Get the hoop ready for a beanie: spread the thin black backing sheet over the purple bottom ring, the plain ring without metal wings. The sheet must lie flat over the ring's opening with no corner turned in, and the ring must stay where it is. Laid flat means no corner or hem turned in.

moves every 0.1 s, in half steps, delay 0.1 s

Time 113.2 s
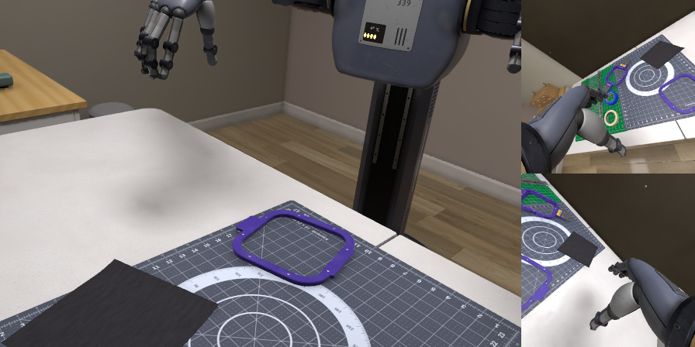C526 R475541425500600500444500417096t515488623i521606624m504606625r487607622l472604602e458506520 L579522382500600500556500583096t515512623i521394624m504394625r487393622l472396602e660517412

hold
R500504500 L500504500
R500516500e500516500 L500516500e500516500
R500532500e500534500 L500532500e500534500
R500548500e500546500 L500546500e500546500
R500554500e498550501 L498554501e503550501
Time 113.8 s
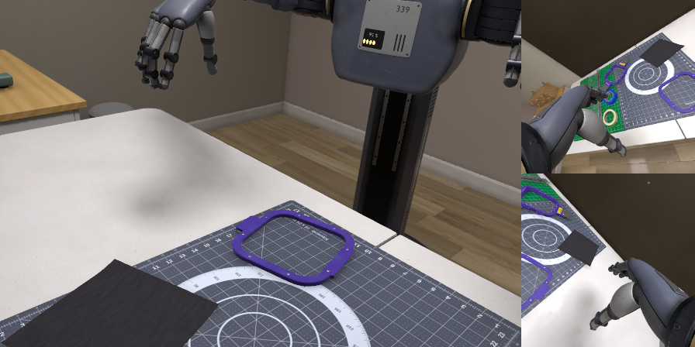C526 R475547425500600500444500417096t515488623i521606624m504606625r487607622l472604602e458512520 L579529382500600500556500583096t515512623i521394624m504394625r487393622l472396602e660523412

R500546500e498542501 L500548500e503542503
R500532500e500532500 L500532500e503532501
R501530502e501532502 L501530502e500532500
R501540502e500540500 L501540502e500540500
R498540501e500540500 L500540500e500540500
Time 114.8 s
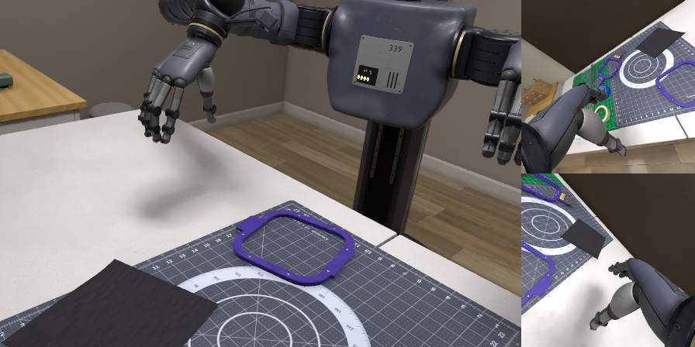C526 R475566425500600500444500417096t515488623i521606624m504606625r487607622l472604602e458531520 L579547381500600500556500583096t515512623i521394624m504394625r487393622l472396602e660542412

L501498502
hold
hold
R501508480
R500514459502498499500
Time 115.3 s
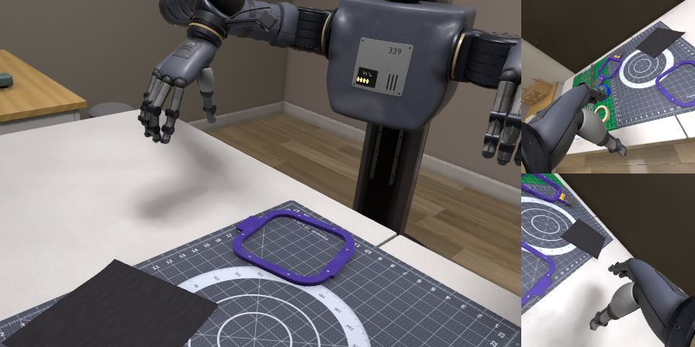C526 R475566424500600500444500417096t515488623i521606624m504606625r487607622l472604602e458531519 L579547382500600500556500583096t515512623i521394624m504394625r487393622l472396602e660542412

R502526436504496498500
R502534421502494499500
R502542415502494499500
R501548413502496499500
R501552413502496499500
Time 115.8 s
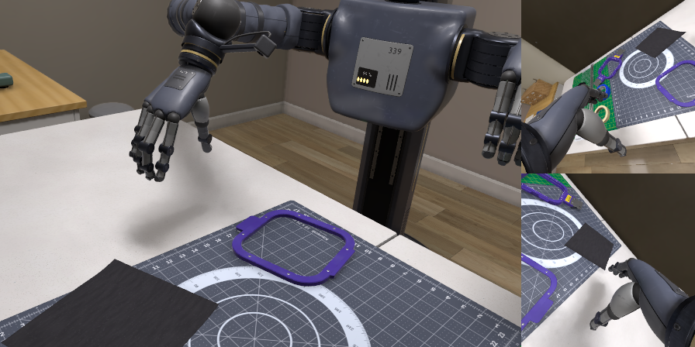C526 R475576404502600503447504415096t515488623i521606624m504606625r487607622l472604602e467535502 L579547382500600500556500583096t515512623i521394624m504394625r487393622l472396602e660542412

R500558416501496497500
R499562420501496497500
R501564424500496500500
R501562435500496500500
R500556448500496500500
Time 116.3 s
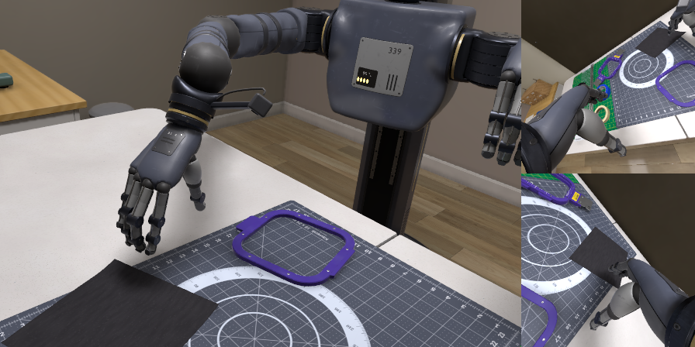C526 R476592384503600506451507413096t515488623i521606624m504606625r487607622l472604602e486544483 L579547382500600500556500583096t515512623i521394624m504394625r487393622l472396602e660542412

R500544463500496500500
R499534477
R499520487
hold
hold
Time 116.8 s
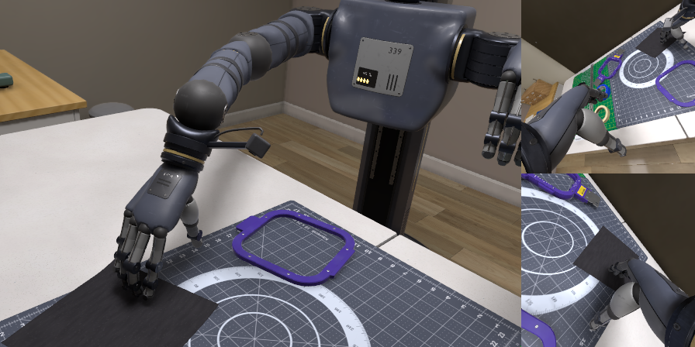C526 R476600378503600506452507412096t515488623i521606624m504606625r487607622l472604602e498548476 L579547382500600500556500583096t515512623i521394624m504394625r487393622l472396602e660542412

R500498500500500500500
hold
hold
hold
R498502501
R501504502
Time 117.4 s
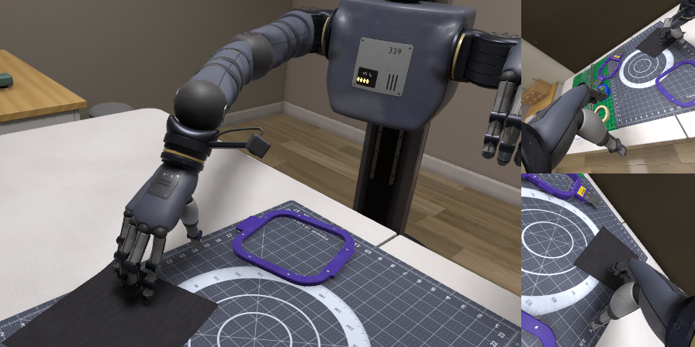C526 R476599378503600506453507412096t515488623i521606624m504606625r487607622l472604602e498547476 L579547382500600500556500583096t515512623i521394624m504394625r487393622l472396602e660542412

R503506501
R503506501
R502508499
R500510500
R501514502
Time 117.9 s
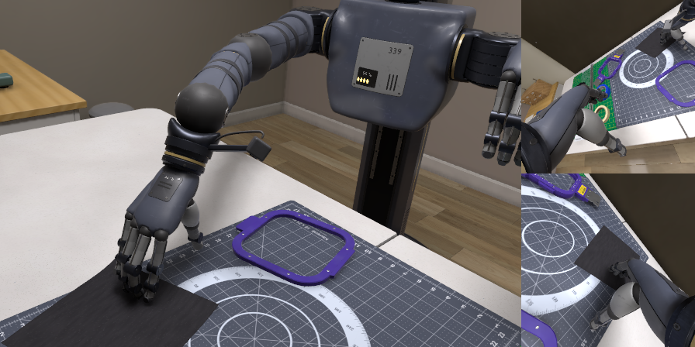C526 R476600378503600506452507412096t515488623i521606624m504606625r487607622l472604602e498548476 L579547382500600500556500583096t515512623i521394624m504394625r487393622l472396602e660542412

R500500500
hold
hold
hold
hold
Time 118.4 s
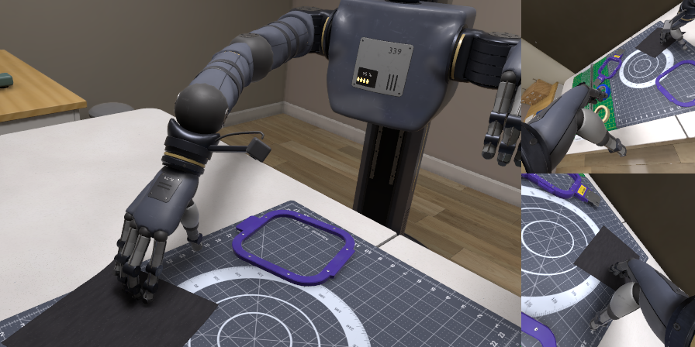C526 R476600378503600506452507412096t515488623i521606624m504607625r487607622l472604602e498548476 L579547382500600500556500583096t515512623i521394624m504394625r487393622l472396602e660542412

hold
R501502502
R501504502
hold
hold
R502504506t500508501i500492501m500491500r500492500l500494503
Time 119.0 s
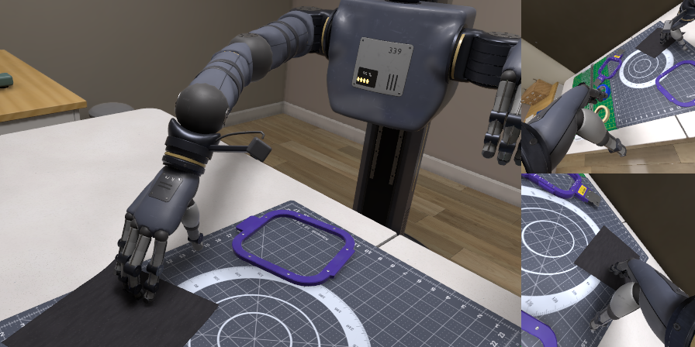C526 R476601378503600506452507412096t515488623i521606624m504607625r487607622l472604602e498548476 L579547382500600500556500583096t515512623i521394624m504394625r487393622l472396602e660542412

R505506511t500512501i500488501m500487500r500488500l500491505
R505504517t500511501i500487501m500487501r500488500
R509504522t500512500i500489500m500487501r500488500l501494503
R510504524t500512500i500489500m500487501r500488500l501492503
R513504527t500501500i500501500m500499500r500495500
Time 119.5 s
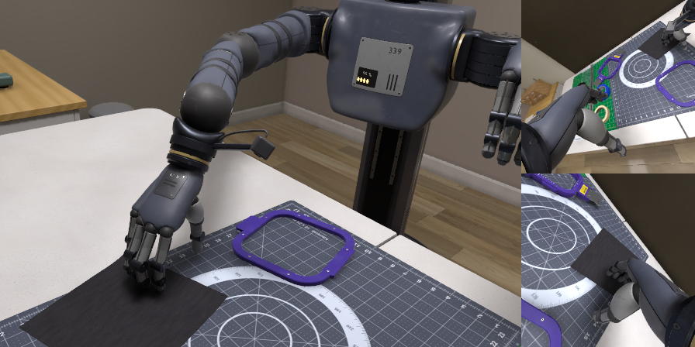C526 R477601381503600505452506412077t515501624i521591626m504595625r488593622l472595607e490548480 L579547382500600500556500583096t515512623i521394624m504394625r487393622l472396602e660542412

R513504527t500512500i500495500m500496500r500495500l500493501
R513504527t500503500i500497500m500496500r500498500
R511504526i500497500m500495501l500498500
R510504524i500499500m500495501
R508504520t500509499i500495500m500498500r500497500l500497500
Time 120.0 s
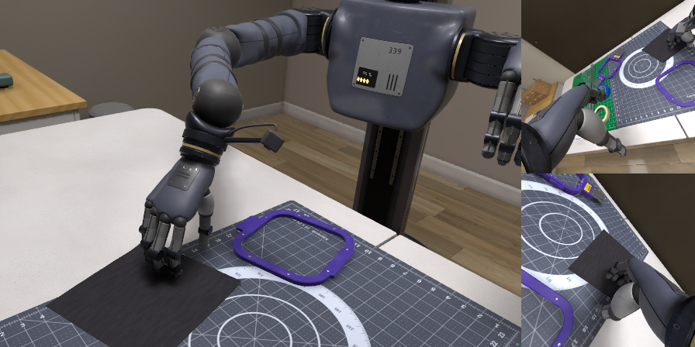C526 R481601388503600505452506412060t515511624i521584626m504587625r488584622l473586609e480548487 L579547382500600500556500583096t515512623i521394624m504394625r487393622l472396602e660542412

R506502515502500499500t501523497i500488499m500494499
R501496508500500500500t500498500i500500499m500497500r500501500l500501500
R497488497498500501500i500504500r500502500
R487480479496500502500l500502500
R478480463496500502500
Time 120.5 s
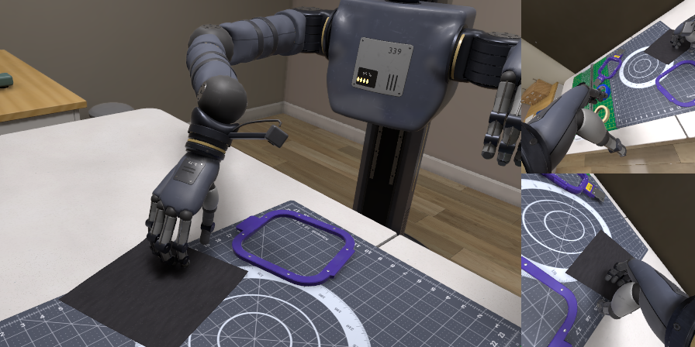C526 R481599389502600505453505412054t515514624i521582625m504583625r488584622l472586609e479547488 L579547382500600500556500583096t515512623i521394624m504394625r487393622l472396602e660542412

R472490453496500502500
R472498453494500502500
R478502462
R485504474497500503500
R492502486
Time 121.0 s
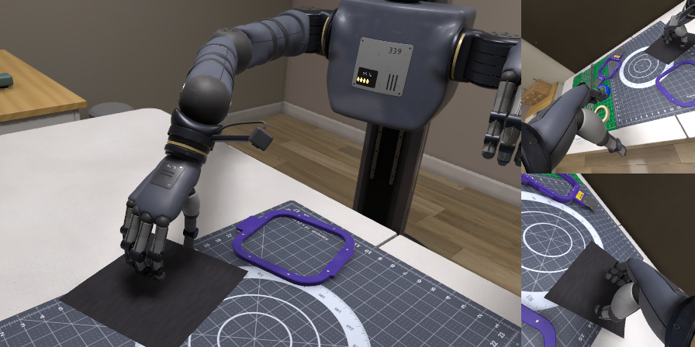C526 R475598378501600501452502412058t515510624i521583626m504583625r488584622l473586609e492547479 L579547382500600500556500583096t515512623i521394624m504394625r487393622l472396602e660542412

hold
hold
R500500500
hold
R503504501
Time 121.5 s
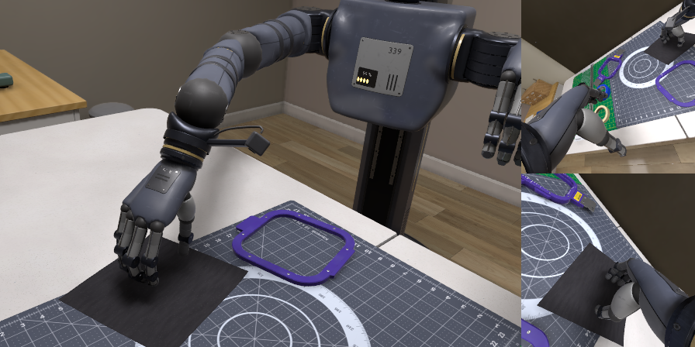C526 R474598377500600501452501412058t515510624i521583626m504583625r488584622l473586609e493547479 L579547382500600500556500583096t515512623i521394624m504394625r487393622l472396602e660542412

R503508503500502500500
R502512504
R502512504499502498500
R501510502
R498510501
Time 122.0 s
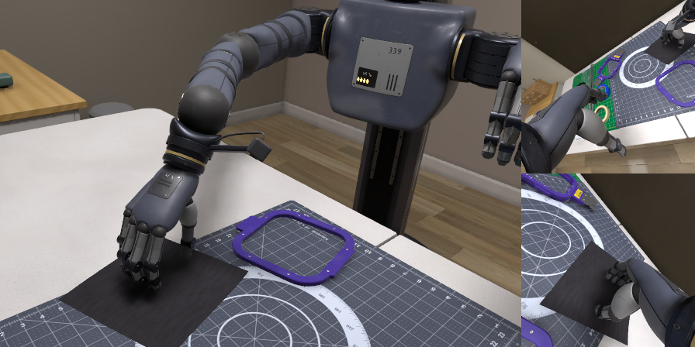C526 R475601378501600500451501413058t515510624i521583626m504583625r488584622l473586609e492549479 L579547382500600500556500583096t515512623i521394624m504394625r487393622l472396602e660542412

R500512500
R501512502
R501516502
R500500500
hold
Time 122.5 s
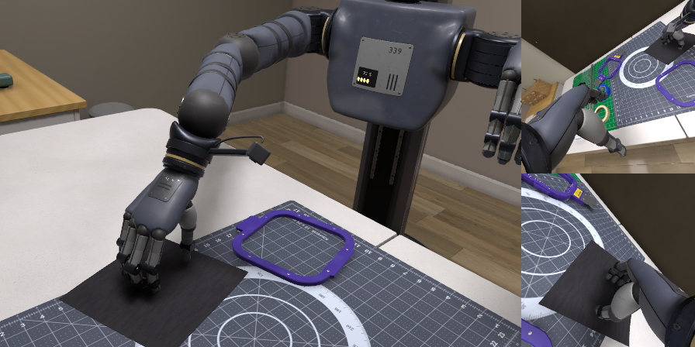C526 R475601378500600500451500413058t515510624i521583625m504583625r488584622l473586609e492549479 L579547382500600500556500583096t515512623i521394624m504394625r487393622l472396602e660542412

hold
hold
R501500502500500500500
hold
R500504500
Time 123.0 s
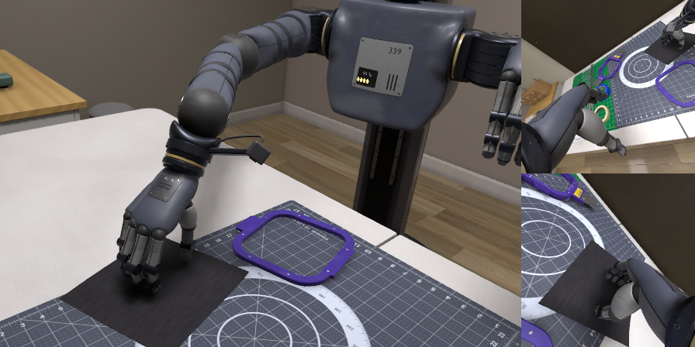C526 R475601378500600500451500413058t515510624i521583626m504583625r488584622l473586609e491549479 L579547382500600500556500583096t515512623i521394624m504394625r487393622l472396602e660542412

R501508502
R501510502
hold
hold
Rt500506500i500495500m500495500r500495500l500495500
hold
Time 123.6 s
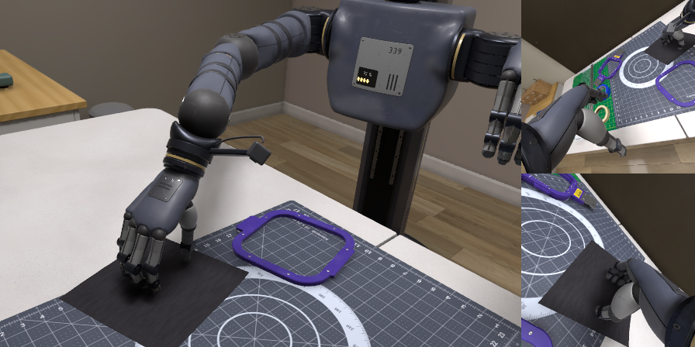C526 R475601378500600499451500413058t515510624i521583625m504583625r488583622l473585609e491549480 L579547382500600500556500583096t515512623i521394624m504394625r487393622l472396602e660542412

Rt500506500r500495500l500495500
Rt500505500i500495500m500495500r500495500l500495500
Ri500495500m500495500r500495500l500495500
Rt500499500i500495500m500495500r500495500l500495500
Rt500499500i500495500m500495500r500495500l500495500
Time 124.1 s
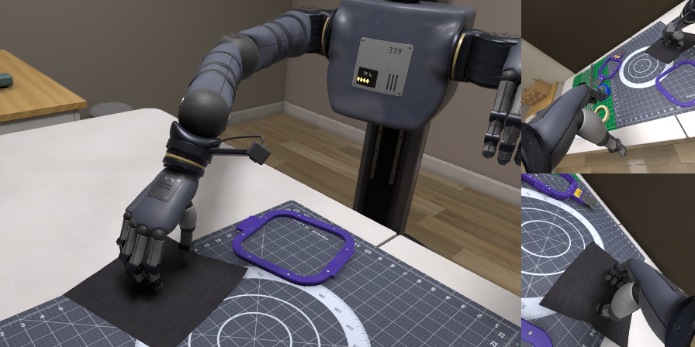C526 R475601378500600500451500413047t515515624i521578626m504576625r488575622l472576609e491549480 L579547382500600500556500583096t515512623i521394624m504394625r487393622l472396602e660542412

Ri500495500m500495500r500495500l500495500
Ri500495500m500495500r500495500l500495500
Ri500494500m500495500r500495500l500495500
Rm500495500r500495500l500495500
Ri500494500m500495500r500495500l500495500
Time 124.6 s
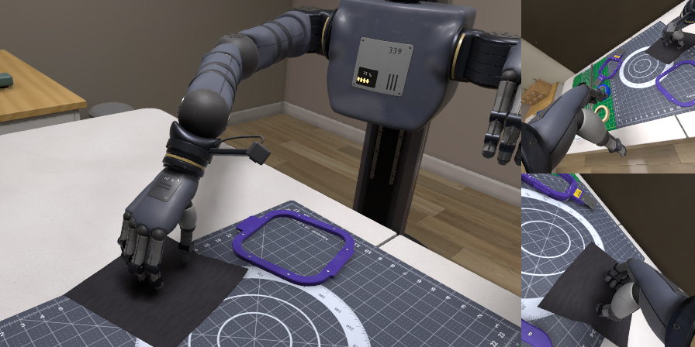C526 R474601378500600499451499413043t515513624i521576626m504568625r488567622l472568609e491549480 L579547382500600500556500583096t515512623i521394624m504394625r487393622l472396602e660542412

Ri500493500m500495500r500495500l500495500
Rm500495500r500495500l500495500
Ri500493499m500495500r500495500l500495500
R501512502i500492499m500495500r500495500l500495500
Rm500495500r500495500l500495500
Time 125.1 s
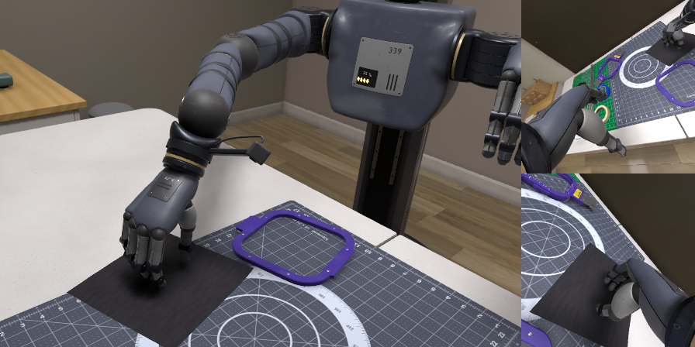C526 R474601377500600499451499413036t515514624i521569625m504560625r488559622l472561609e491549480 L579547382500600500556500583096t515512623i521394624m504394625r487393622l472396602e660542412

Rm500495500r500494500l500495500
Ri500495500m500495500r500494500l501494500
Rm500495500r500494500l501494500
Ri500495500m500495500r500494500l500494500
Ri500495500m500495500r500494500l500495500
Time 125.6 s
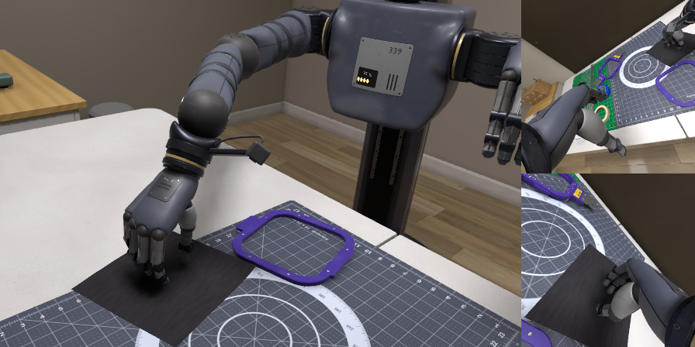C526 R474601377500600499451500413030t515514624i521563625m504553625r488551622l472552609e491549479 L579547382500600500556500583096t515512623i521394624m504394625r487393622l472396602e660542412

Ri500495500m500495500
Ri500495500m500495500
Ri500495500
Ri500495500
Ri500495500
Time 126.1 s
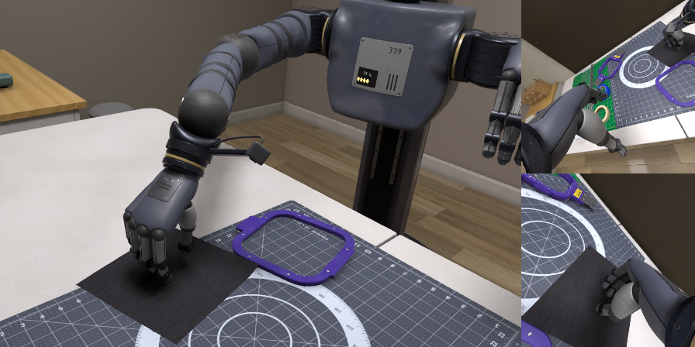C526 R474601377500600499451499413023t515514624i521557626m504547625r488547622l472549609e491549479 L579547382500600500556500583096t515512623i521394624m504394625r487393622l472396602e660542412

Ri500494500
Ri500494500
Ri500493499
Rt500512500i500497499m500499500
Rt501517498i500496498m500499499
